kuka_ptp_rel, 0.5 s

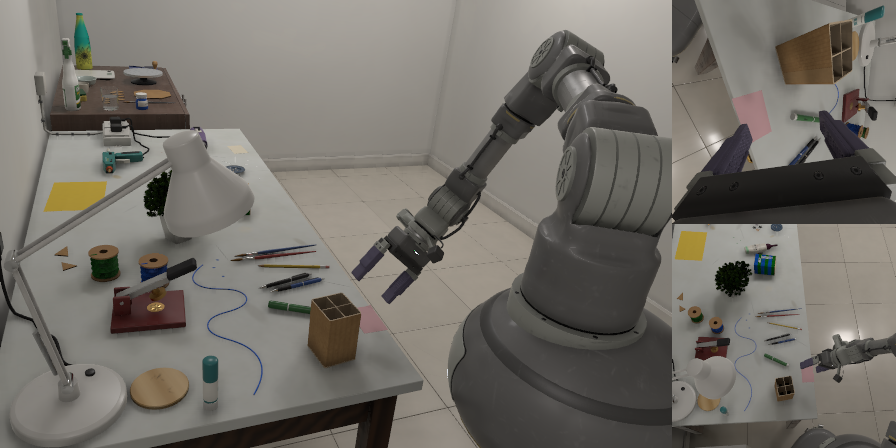R joints 77 73 25 103 32 27 -53, 376 -260 838, 45 48 -75, 52 54 66, 94. Torso joints 250. Camera 104 690 1438, 33 -84 -43, -91 -40 9

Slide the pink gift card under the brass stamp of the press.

PTP_REL {A1 -0.60, A2 0.96, A3 0.07, A4 -0.59, A5 0.17, A6 -0.71, A7 0.17}
